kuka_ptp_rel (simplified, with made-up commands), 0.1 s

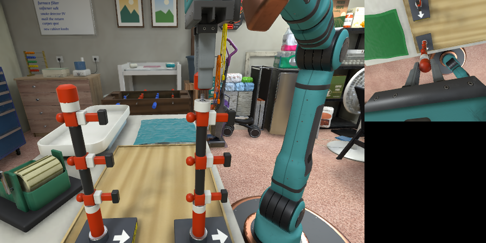R joints -28 -9 84 0 105 -144, 479 224 375, 0 -1 -100, -13 -99 1, 27. Camera 572 512 417, -19 -92 -35, -98 20 -1

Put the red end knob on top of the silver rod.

GRIP(20.0)
